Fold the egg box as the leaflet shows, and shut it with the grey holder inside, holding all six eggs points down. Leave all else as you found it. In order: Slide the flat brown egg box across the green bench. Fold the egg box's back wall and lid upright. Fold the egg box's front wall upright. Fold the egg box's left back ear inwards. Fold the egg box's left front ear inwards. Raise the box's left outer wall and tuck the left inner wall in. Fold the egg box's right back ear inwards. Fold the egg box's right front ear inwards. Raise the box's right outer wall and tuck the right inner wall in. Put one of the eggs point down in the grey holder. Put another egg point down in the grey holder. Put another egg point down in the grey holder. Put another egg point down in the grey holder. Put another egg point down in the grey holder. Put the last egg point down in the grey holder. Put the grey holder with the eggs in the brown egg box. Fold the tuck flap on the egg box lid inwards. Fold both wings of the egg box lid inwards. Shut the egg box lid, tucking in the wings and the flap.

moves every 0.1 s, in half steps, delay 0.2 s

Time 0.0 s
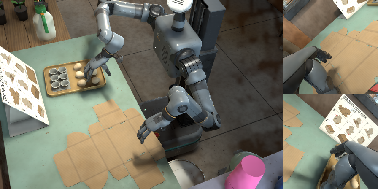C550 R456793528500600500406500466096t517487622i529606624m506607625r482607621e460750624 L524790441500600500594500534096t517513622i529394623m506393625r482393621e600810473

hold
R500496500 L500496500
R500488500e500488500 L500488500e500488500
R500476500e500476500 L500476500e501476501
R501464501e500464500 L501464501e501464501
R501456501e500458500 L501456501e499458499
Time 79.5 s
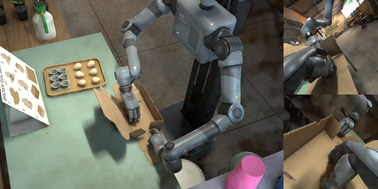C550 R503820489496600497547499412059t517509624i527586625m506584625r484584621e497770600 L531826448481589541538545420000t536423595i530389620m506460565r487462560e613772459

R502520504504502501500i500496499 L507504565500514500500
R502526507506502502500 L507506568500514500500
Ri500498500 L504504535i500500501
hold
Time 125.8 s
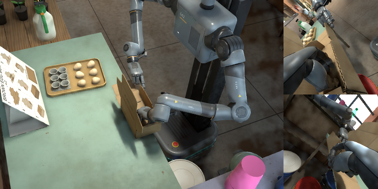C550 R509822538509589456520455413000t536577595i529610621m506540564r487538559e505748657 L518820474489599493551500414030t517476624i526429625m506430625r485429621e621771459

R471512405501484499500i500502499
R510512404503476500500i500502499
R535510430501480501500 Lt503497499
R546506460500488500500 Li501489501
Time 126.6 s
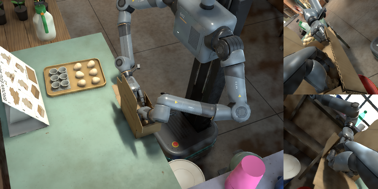C550 R509824514517589458535455418000t536577595i530610620m506540564r487538559e488750630 L518821474488599494551500414031t517477623i526430624m506430625r485429621e621771459

R472502510501504499500
R449502527501510499500 Lt503497501
R451500550499518499500
R473498564496526499500
R500500567493530499500i500500501
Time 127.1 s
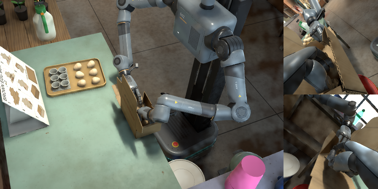C550 R504824517516589458532455417000t536577595i530610620m506540564r487538559e488749633 L518821474488599494551501414031t517477623i526429624m506430625r485429621e621771459

R522502562490530499500 Li501490502
R533508550487530499500
R534518540486530501500i500499500
R530524535485532502500 Lt503498500
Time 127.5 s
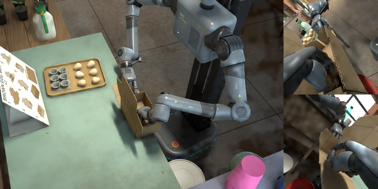C550 R503823531508587450514450415000t536577595i530611621m506540564r487538559e504755653 L518820474489599493551500414031t517477624i526429624m506430625r485429621e621771459

R530526532485534502500
R530528529485534502500
R530528529485536502500
R530528529485536502500
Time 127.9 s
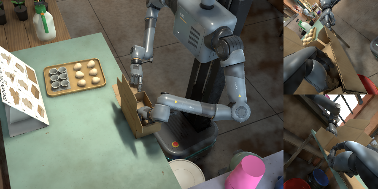C550 R510826539495580441495440420000t536577595i530610621m506540564r487538559e536768664 L518820474489599493551500414031t517477624i526430625m506430625r485429621e621771459

R530528529486534504500
R524536518485532505500
R516546506485532505500
R498550485488528505500
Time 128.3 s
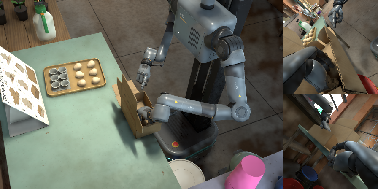C550 R516831546477573435477431431000t536577595i530610621m506540564r487538559e570773660 L518820474488599493551500414031t517477624i526430625m506430625r485429621e621771459

R481548464490522505500 Li501489501
R463524457495514503500
R456494459 Lt503499500
R460462478501498499500
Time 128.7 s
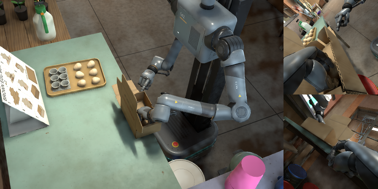C550 R516840544461565435467424444000t536577595i530610621m506540564r487538559e586778645 L518820474488599493551500414031t517477624i526430625m506430625r485429621e621771459

R472436499501494499500
R473422500501490499500
R470420489499486499500
R466420475500484500500i500502499
